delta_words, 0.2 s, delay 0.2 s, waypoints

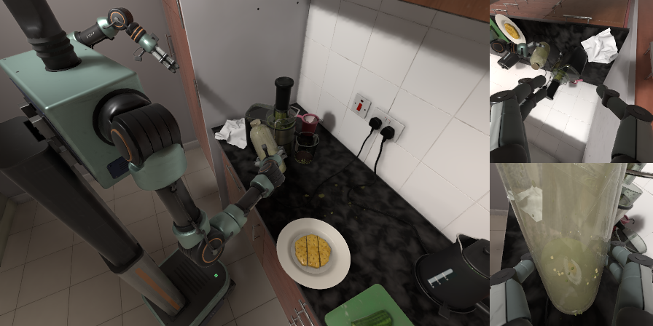R 80 720 717, 6 47 88, 93 -35 13, 82, tips 0 -52 145, 12 47 147, -12 47 147. L -309 422 950, 66 75 -10, -27 36 90, 76, tips 0 47 145, 12 -46 147, -12 -46 147. Camera 1770, -3 73 68, 100 4 0

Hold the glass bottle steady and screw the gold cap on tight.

R left 41 up 1 away 23 tipnear 8 ccw 15 tipleft 3 close 14t500534496i500474497m500474497 L right 1 down 5 near 3 tipnear 30 ccw 33 tipleft 4 open 1t500500500i500499500m500499500
